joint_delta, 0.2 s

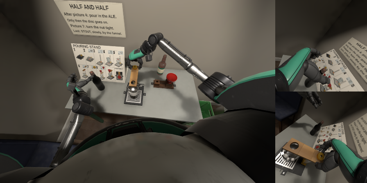R joints 36 33 -38 93 64 -71 -34, 495 -105 252, 3 -2 -100, 41 91 -1, 41, tips 15 19 125, 24 75 126, 7 75 126, -10 40 64, -22 40 57. L joints -19 22 -19 123 126 49 -30, 460 208 292, 91 -33 -27, -35 -94 0, 88, tips 15 5 124, 21 -98 126, 4 -98 125, -13 -98 121, -28 -97 106. Torso joints 413. Base. Head -14 60. Camera 67 -16 705, 47 -12 -87, -24 -97 0

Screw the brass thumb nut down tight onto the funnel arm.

R589453467350644384183501t500500500i500500500m500500500r500500501l500500501 Lt500500500i500501500m500500500r500500500l500499500 B500500500 E500499
